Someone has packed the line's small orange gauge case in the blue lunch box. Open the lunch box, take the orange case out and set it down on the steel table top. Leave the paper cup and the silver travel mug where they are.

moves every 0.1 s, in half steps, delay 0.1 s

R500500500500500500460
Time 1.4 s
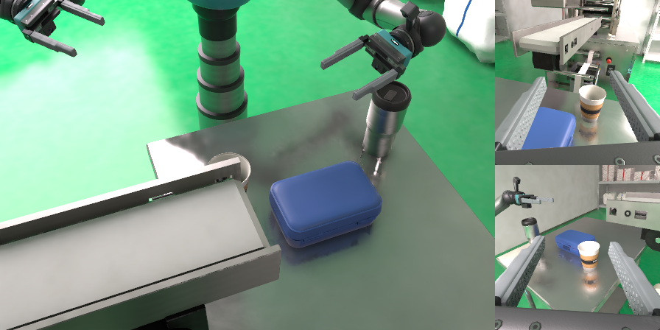C549 R425644459588507453452518414080e388671545 L544652434419507442442486580080e575669529

R504502499500500500460 L498502500494504491500
R512504498500500502460 L494504499483508479500
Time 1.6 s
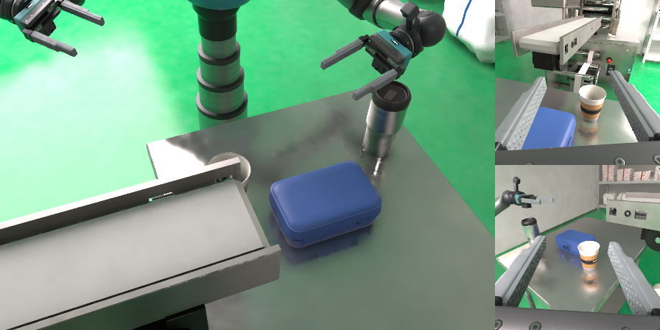C549 R425644459588507453452518414069e388671545 L544653434418508443443488581080e575669529

R523508495500502502460 L489506498468514464500
R533512493500502502460 L484510499457522450500
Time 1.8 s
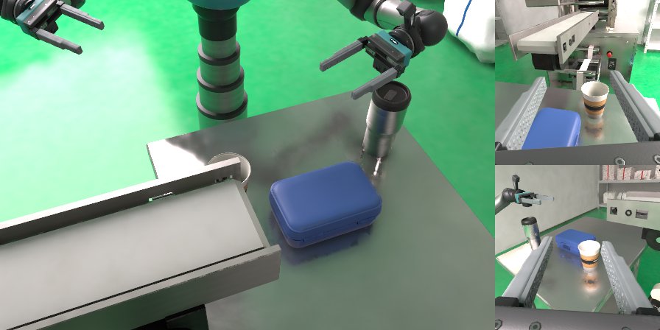C549 R427645459588508452452517414051e388672546 L543653434417512446446505584080e576669527

R543516491499502504460 L482512500449528443500
R550518487499504506460 L484514499447532442500
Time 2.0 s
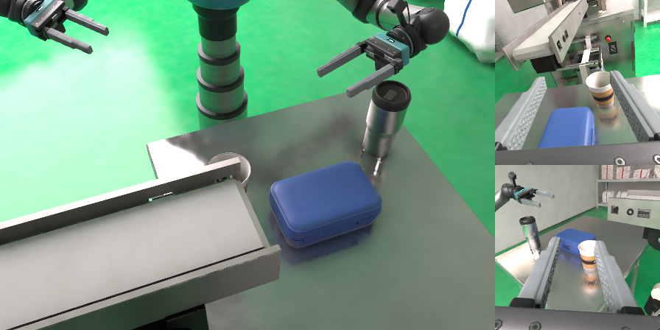C549 R432647458587509452451516414033e390673545 L541654434415521452459531586080e577668523

R557520488501504506467 L485514499445534444500
R559522488501504506500 L485514499446536446500
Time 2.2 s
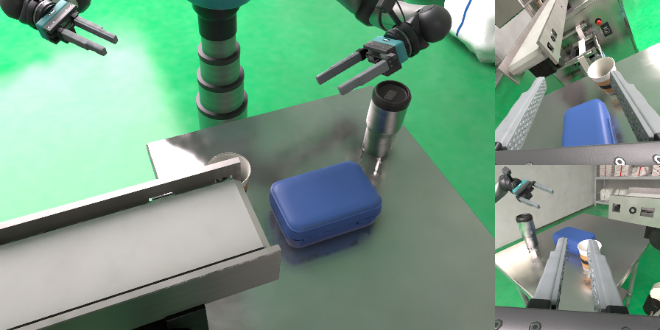C549 R438649456586512451449516415015e391675545 L539656434414530458479555581080e578667518

R561522487499504504500 L485512499446540446500
R561522487499504504500 L488512501446542448500
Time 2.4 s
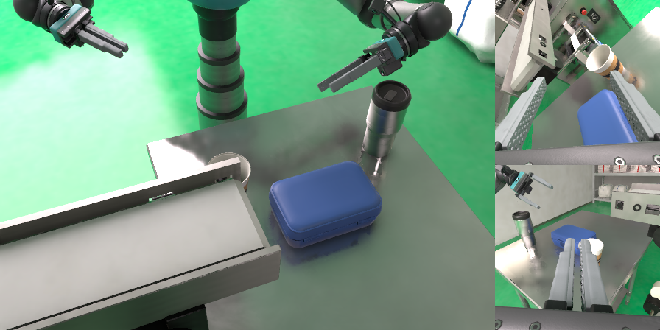C549 R445651455585513449448514416000e393676545 L537657433415539463503573569080e579665514

R559522488501504506500 L490514500449544452500
R559520488501504506500 L490514500449546452500
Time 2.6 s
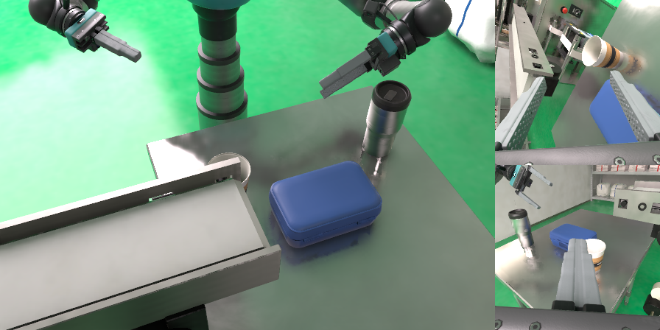C549 R451654453584515448446514417000e395678544 L536659434418547469528582551080e581663510

R559520488499504506500 L492514500447548454500
R561522487499504506500 L492512500448550456500
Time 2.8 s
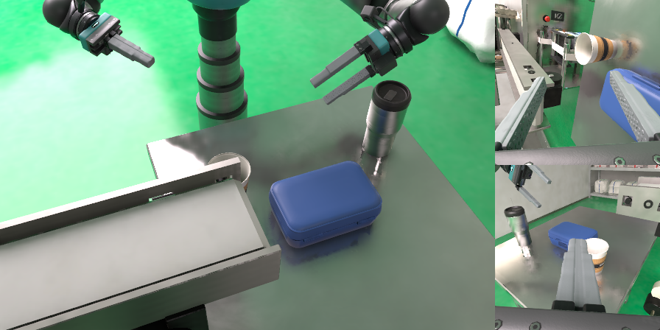C549 R458656452583517447445512418000e397679542 L535660433421556473549583527080e581661507

R559522488501504506500 L491512498450552455500
R559520488501502506500e533518481 L493512497452554457500e513470475
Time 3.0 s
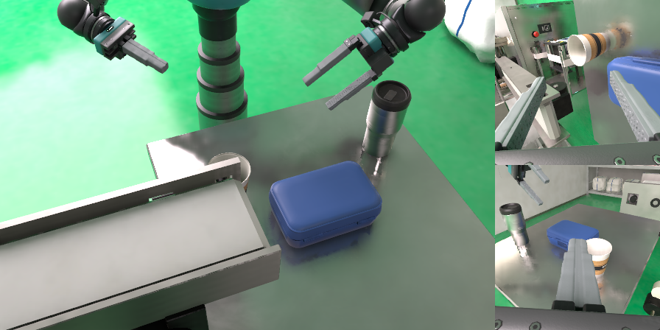C549 R464659450582519446443511418000e400680540 L534662433426564477565576500080e582659504

R559522488499502506500 L494512499454558459500
R561522489499504506500 L496514499456560458500
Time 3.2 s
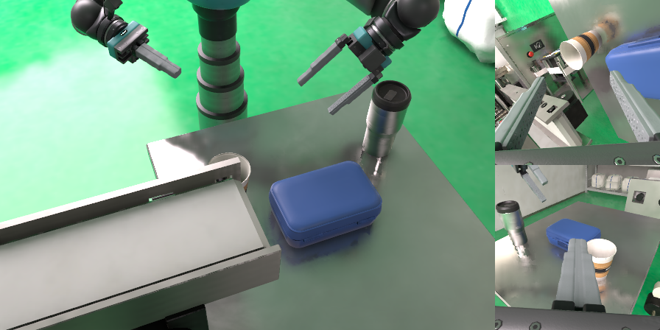C549 R471661449581521445443510419000e404682538 L534663433432571480573563473080e584656501

R561522487501504506500 L495512497457562460500
R561522487501504504500 L496510499459562460500
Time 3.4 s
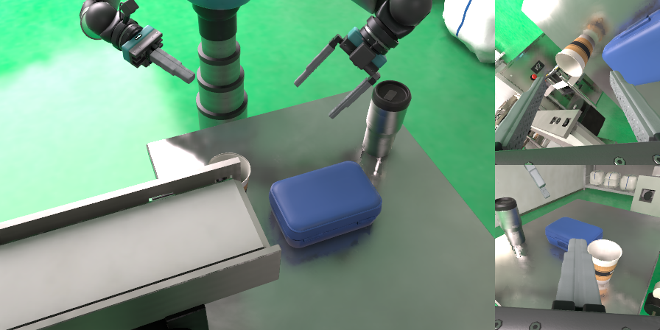C549 R477664448580523444441509420000e408684535 L533664433439578483572545447080e584653498

R559522488501504504500 L498510498461564461500
R559522488501504506500 L497510496464566463500
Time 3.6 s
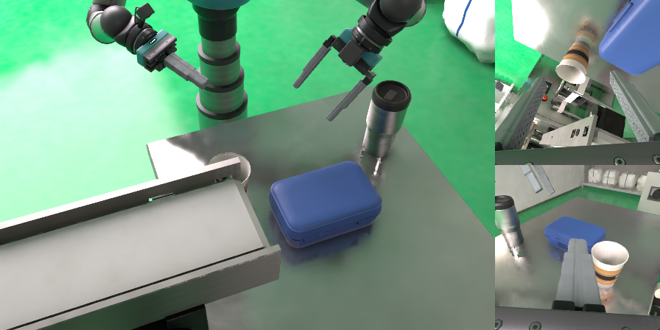C549 R484666446579524443440508421000e412685534 L533666433448584485562525426080e585650496

R559522488499504506500 L499510494465568462500
R559522488499504506500 L499508496467570462500
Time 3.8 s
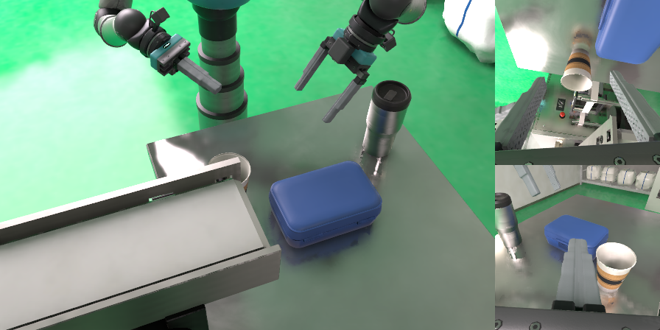C549 R491669445577526442438506421000e417687532 L533667432456589486543507410080e586646493

R559520488501504506500 L499508496470570463500
R559520488501504506500 L499508494472570463500
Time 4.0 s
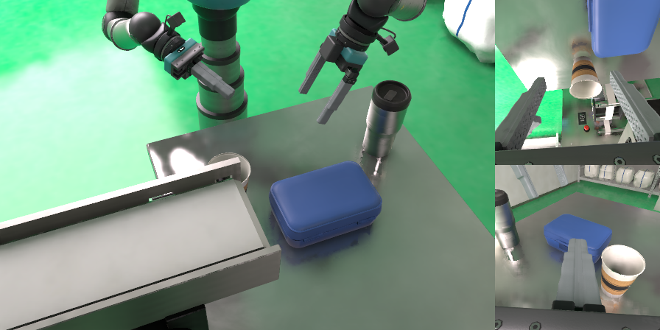C549 R497671443576528441437505422000e423688530 L533668432465593486517492402080e586642491

R561522487501504506500 L501506494476572462500
R559522488501504506500 L501506496478572462500e502452479
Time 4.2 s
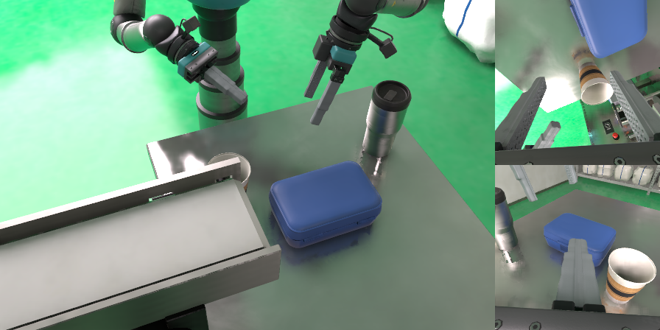C549 R503673442574529440436504423000e428688528 L533668431474596485489482402080e586638488

R559524488499504506500 L499506494480572461500
R559524488499504506500 L498504492484574463500
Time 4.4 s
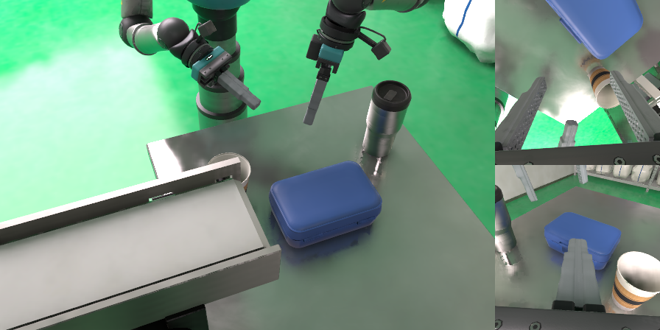C549 R510676440573531439435503424000e434689527 L533669431484597483460478411080e586633486

R556528486 L500506492488572462500
R552534485501502504500e527494484 L501512494488568464500
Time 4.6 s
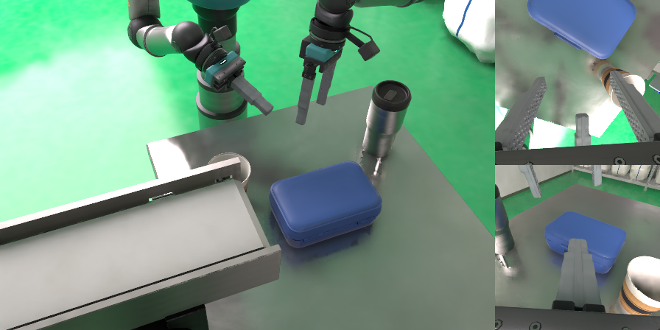C549 R516679439571532438434502425000e440689527 L533670430493598482435482427080e586627483

R546540484501502504500e507488476 L499518494491562467500
R541542481e496486470 L499526494494552471500
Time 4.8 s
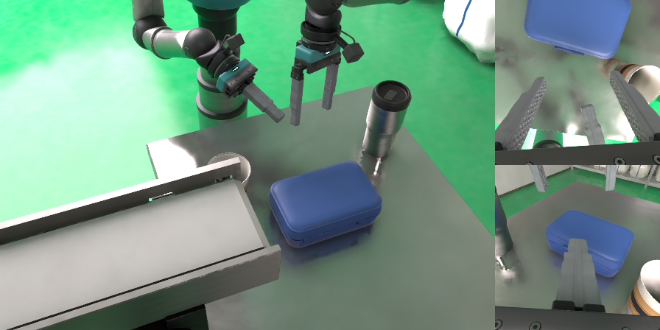C549 R521683437570534437433501425000e441687524 L533672429501598479417489445080e585624482

R531540483500500502500e492486473 L501536494497540478500
R522538487e493488477 L501544496499528484500
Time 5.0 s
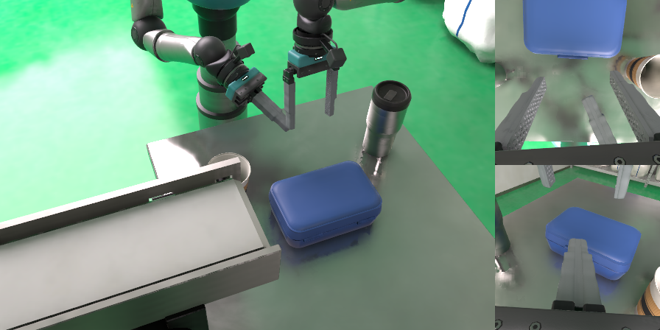C549 R525688435570534437433500426000e440686521 L533675428506597477409496459080e584622480

R514528491e492490481 L500540498498516490500
R509520492e493492487 L500530500
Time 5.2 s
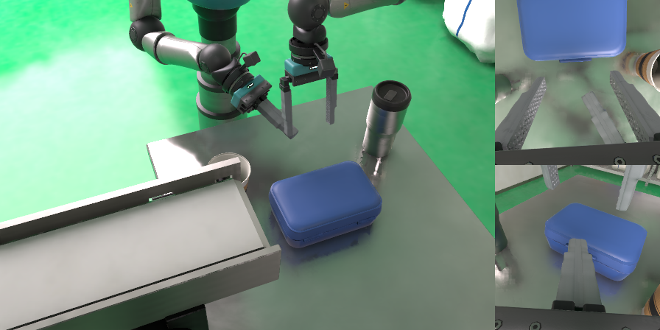C549 R527691434570534437433500426000e439685519 L533680428509597476406500466080e584621480

R505512495e496494493 L500518500500502500500
Re497498496
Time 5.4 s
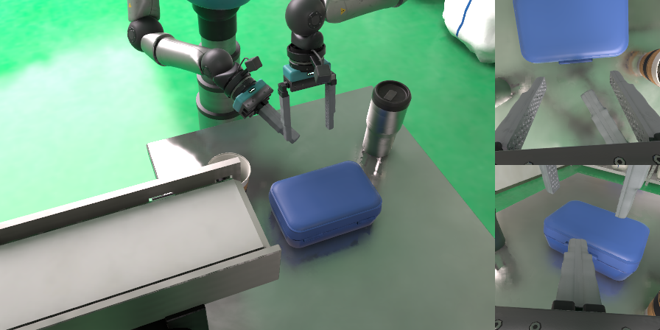C549 R527693433570534437433500426000e439684518 L533682428509597476406500466080e584621480

hold
hold
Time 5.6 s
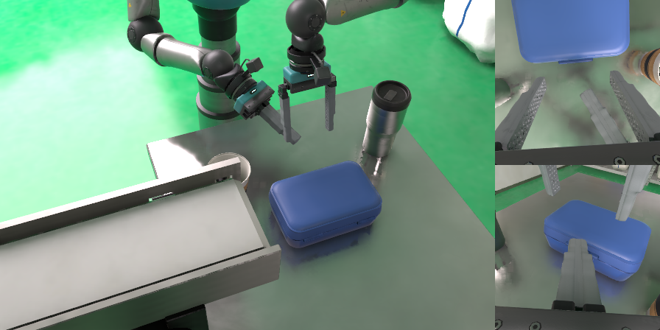C549 R527693433570534437433500426000e439684518 L533682428509597476406500466080e584621480

hold
R500506500 L500504500
R498518500e500518502 L500518500e500518500
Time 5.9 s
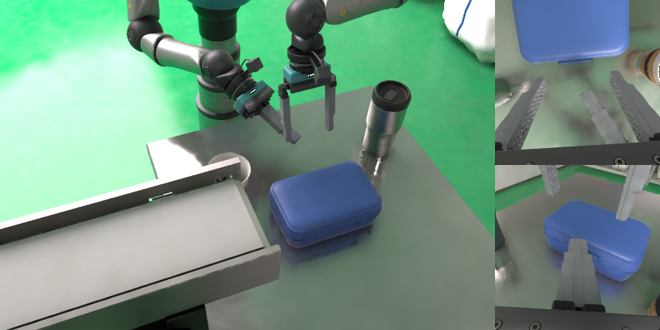C549 R527693433570534437433500426000e439684518 L533682428509597476406500466080e584622480

R500534500e500536500 L500534500e500536500
R500548500e500546500 L500546500e500546500
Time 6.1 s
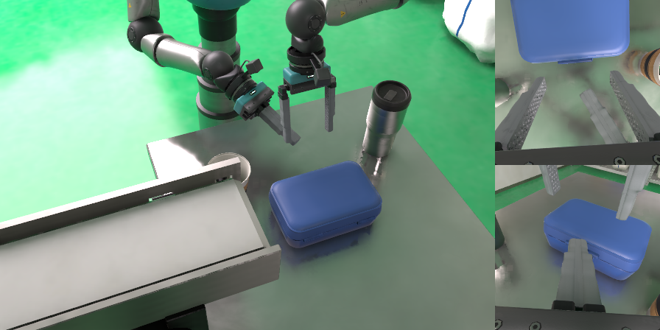C549 R527696433570534437433500426000e439688518 L533685428509597476406500466080e584625480

R500552498e500546502 L500554500e500544500
R500548500e500542502 L500548500e500542500
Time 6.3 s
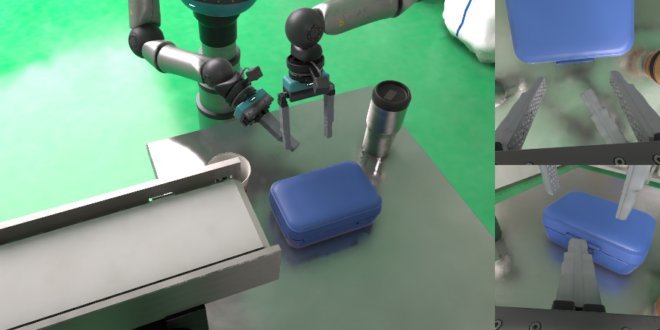C549 R527701433570535437433500426000e439693518 L533691428509597476406500466080e584630480

R500542500e500540500 L500542500e500540500
R500540500e500540500 L500540498e500540500
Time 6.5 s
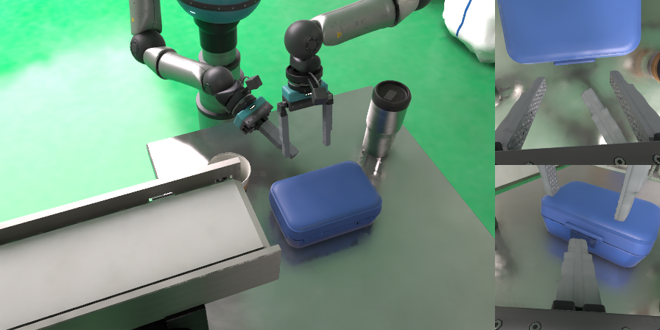C549 R527706433570534437433500426000e439697518 L533696428509597476406500466080e584635480

R500536500e500540500 L500536500e500542500
R500524500e500536498 L500524500e500538502
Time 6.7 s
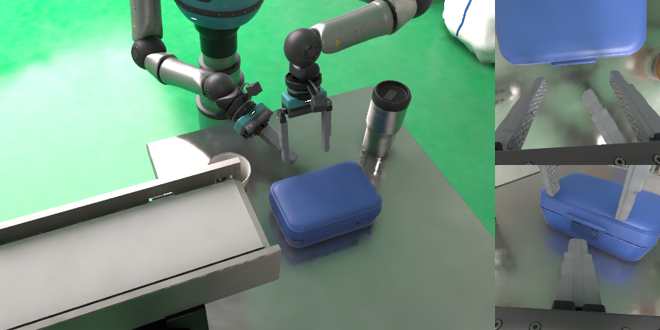C549 R527711433570534437433500426000e439702518 L533700428509597476406500466080e584639480

Re500518498
hold
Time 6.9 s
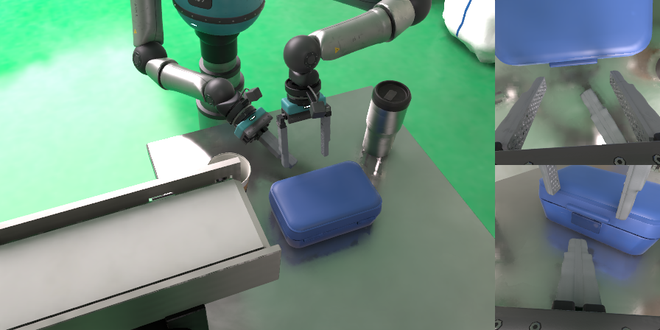C549 R527713433570534437433500426000e439704518 L533703428509597476406500466080e584642480

hold
hold
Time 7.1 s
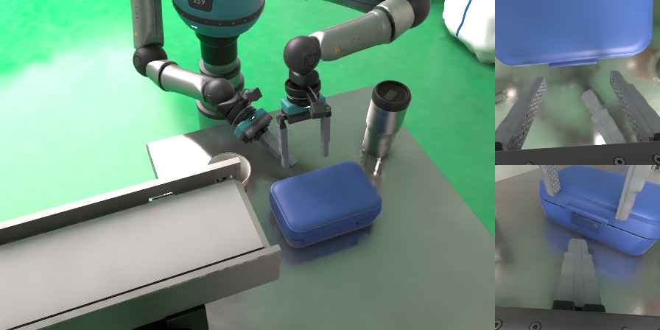C549 R527712433570534437433500426000e439704518 L533702428509597476406500466080e584641480

hold
R509504492500496500500 L505516495
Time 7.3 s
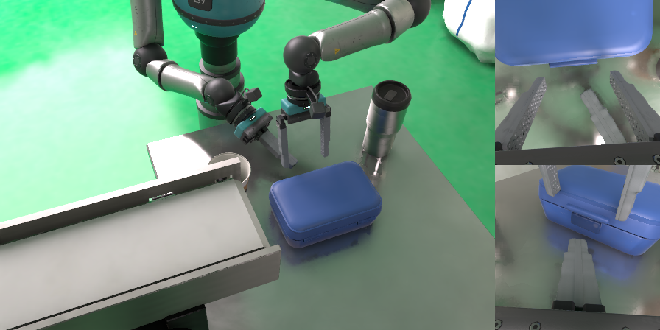C549 R527713433570534437433500426000e439704518 L533702428509597476406500466080e584641480

R517506484500492500500 L510530490
R528506476500488500500 L514536487
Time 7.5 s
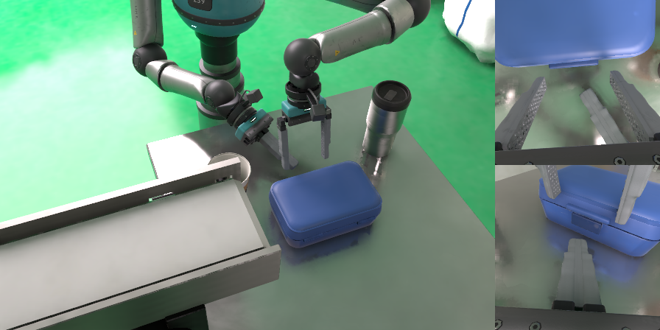C549 R529713431572534439435500424000e439702515 L534705427509597476406500466080e584642480

R533508473500486500500 L512532487
R528508476500488500500 L508522488
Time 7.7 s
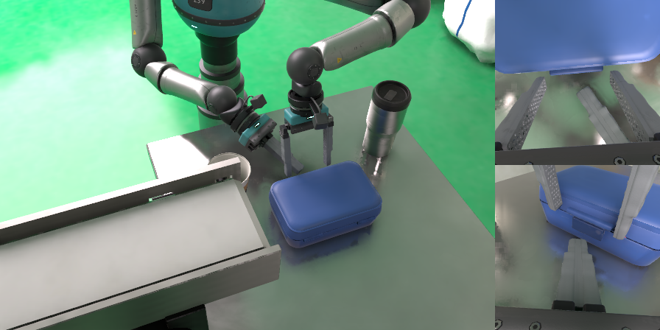C549 R532714428575534443439500421000e440698509 L535709426509597476406500466080e584642480

R517504482500492500500 L502510491
R508502490 L501502496
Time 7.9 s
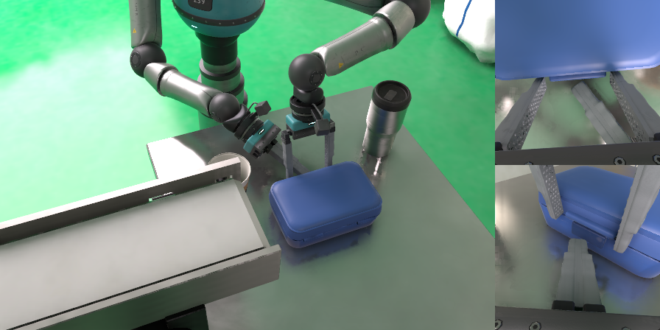C549 R534715426576534445442500419000e440695505 L536710425509597476406500466080e584641479

hold
hold
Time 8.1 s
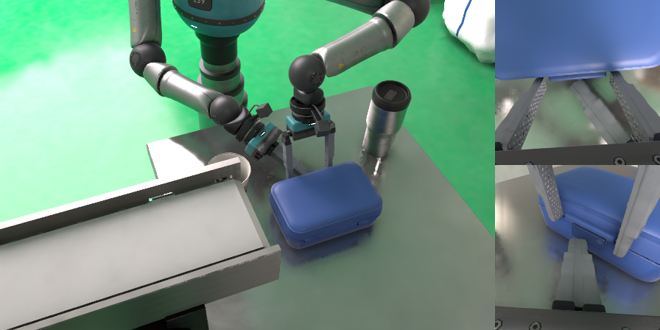C549 R535715425577534446442500419000e440694505 L536710425509597476406500466080e584641479

L500500500498500500460
L500500500498500500460
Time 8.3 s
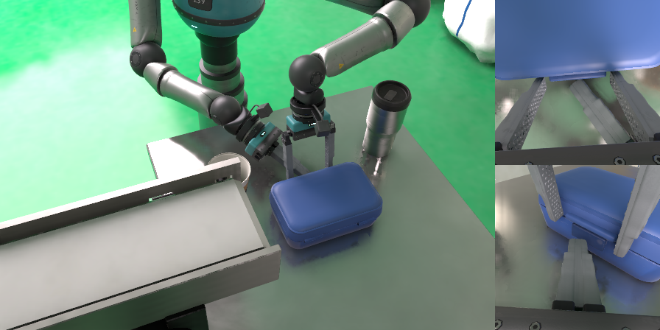C549 R535715425577534446442500419000e440694505 L536710425509597476406500466075e584642479

L500500500500500500460
L500500498500500500490
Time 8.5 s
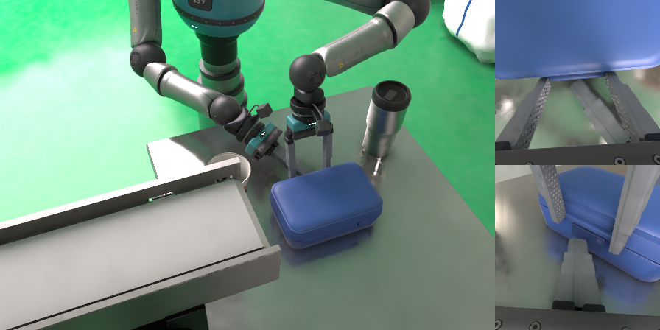C549 R535715425577534446442500419000e440694505 L536710425509597475406500466069e584642479

L500500498500500500490
Re490492492 L500500500500500500490
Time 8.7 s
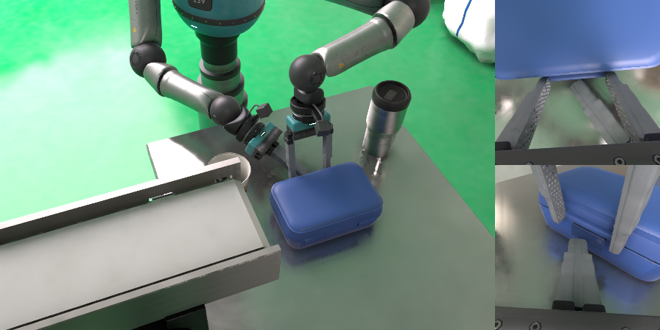C549 R535715425577534446442500419000e440694505 L536710425509597475406500466069e584642479

Re485486485
R502500500e486484484
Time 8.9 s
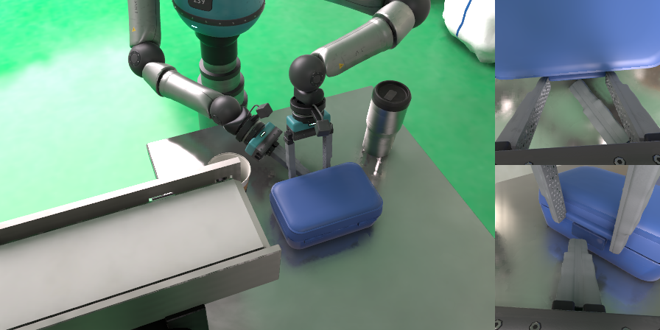C549 R535715425576534445442500419000e439693503 L536710425509597475406500466069e584642479

R506500499e499486488
R511502494
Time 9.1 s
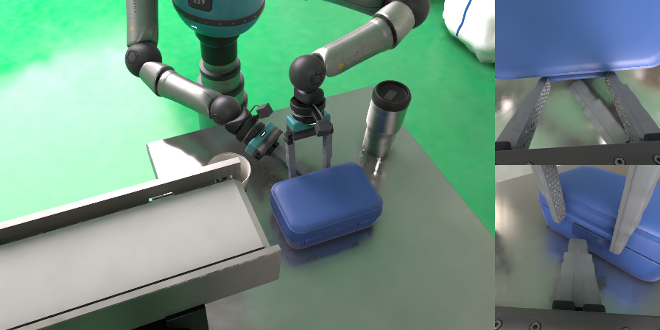C549 R535715425576534445442500419000e438691502 L536710425509597475406500466069e584642479

R510502490 L498500502
R506502489 L499500504
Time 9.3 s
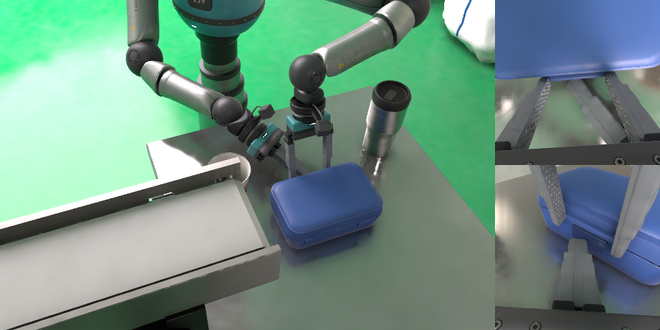C549 R536715424576534445442500419000e440690501 L536710425509596475406500466069e584642479

R503500493 L499500504
hold
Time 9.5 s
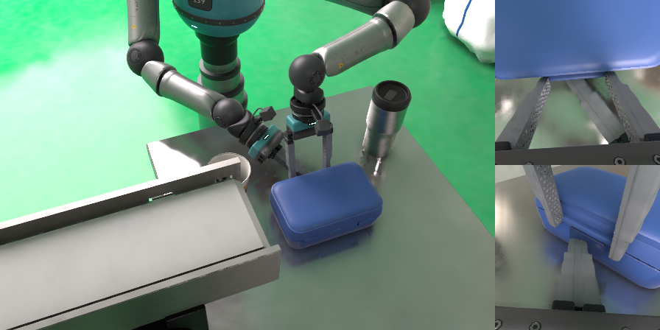C549 R536715423577534446442500419000e440689500 L536710425509596475406500466069e584642480

hold
R503502493 L496498509
R506504489e505484485 L495498513
